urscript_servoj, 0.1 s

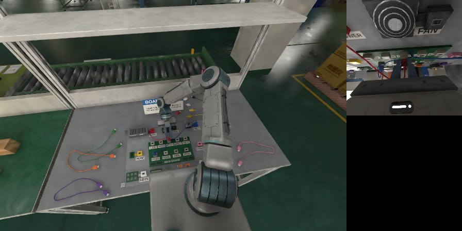R joints 20 70 44 101 -31 73 -141, 399 102 51, -70 -2 -72, 3 -100 -1, 16. Torso joints 598. Base. Camera -3 138 802, 60 -10 -79, -16 -99 0
servoj([0.3562, 1.2157, 0.7765, 1.7560, -0.5479, 1.2770, -2.4575])
rq_move(217)
set_torso([0.598])
set_base([0.000, 0.000, 0.0000])

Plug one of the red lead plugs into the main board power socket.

servoj([0.3504, 1.2266, 0.7675, 1.7533, -0.5598, 1.2599, -2.4548])
rq_move(254)
set_base([0.000, 0.000, -0.0002])
